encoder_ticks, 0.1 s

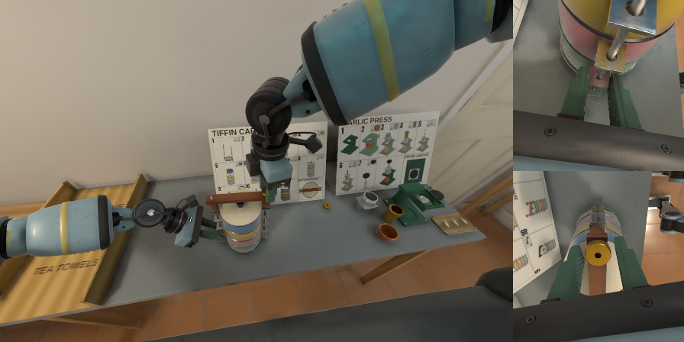R joints 160 11 -134 108 -46 54 143, 432 -69 244, 0 0 -100, -98 -19 0, 34. L joints 100 45 -109 104 -58 28 -65, 438 75 50, -3 -76 -65, -100 3 0, 22. Torso joints 436. Base. Head -7 45. Camera 178 -10 570, 70 -9 -71, -13 -99 0
3866,2171,521,3279,1519,2664,3676,34,3184,2565,806,3233,1389,2365,1311,22,436,0,0,2048,1965,2559

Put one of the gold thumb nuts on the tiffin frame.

3864,2172,521,3279,1520,2664,3676,35,3185,2565,806,3234,1388,2364,1311,0,436,0,0,2048,1965,2559
